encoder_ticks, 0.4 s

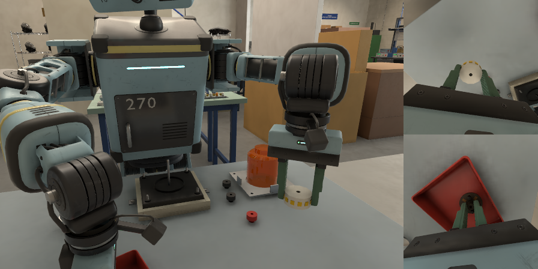R joints 107 13 -107 47 100 -75 -56, 641 -158 29, 0 0 -100, 100 -1 0, 16. L joints 109 24 -84 65 -94 94 0, 614 185 147, 0 0 -100, -65 -76 0, 45. Torso joints 458. Base. Camera 979 -97 404, -91 26 -31, 27 96 -1
3268,2192,829,2581,3187,1192,1410,16,3284,2323,1096,2786,982,3123,2050,45,458,0,0,2048

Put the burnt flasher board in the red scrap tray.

3266,2193,829,2585,3185,1195,1412,32,3284,2323,1096,2785,982,3123,2049,36,458,0,0,2048
